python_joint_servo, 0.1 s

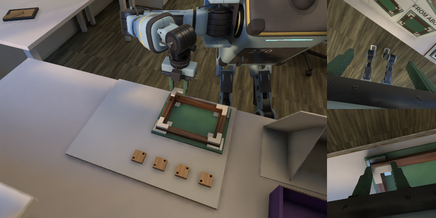R joints 140 96 -86 136 102 -102 -119, 329 -410 71, 0 0 -100, 33 94 0, 39. L joints 159 23 -83 99 123 -103 81, 427 67 256, 0 0 -100, 0 -100 0, 110. Torso joints 249. Base. Camera 887 -452 628, -64 -2 -77, -1 100 -2
right.servo_j([2.437, 1.675, -1.504, 2.377, 1.774, -1.788, -2.079])
right.gripper.move(0.039)
left.servo_j([2.771, 0.404, -1.454, 1.723, 2.149, -1.802, 1.420])
left.gripper.move(0.110)
torso.move(0.249)
base.move(0.000, 0.000, 0.000)

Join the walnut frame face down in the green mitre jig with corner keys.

right.servo_j([2.422, 1.678, -1.514, 2.355, 1.751, -1.774, -2.107])
right.gripper.move(0.000)
